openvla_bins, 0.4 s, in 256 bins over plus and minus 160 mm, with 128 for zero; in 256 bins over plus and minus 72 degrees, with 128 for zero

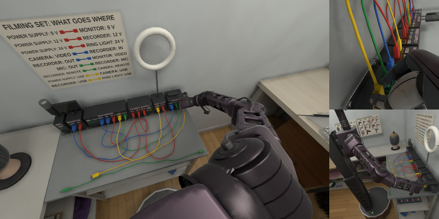R 112 -26 838, -21 0 98, -96 22 -20, 4, tips 15 27 104, 13 50 105, 5 38 53, -9 34 48, -18 34 44. Base. Head -35 52. Camera 701, 0 -62 -79

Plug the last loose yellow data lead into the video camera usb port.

128 126 129 128 128 128 0 128 131 125 129 125 125 128 128 128 128 129 127 128 129 127 128 128 128 128 128
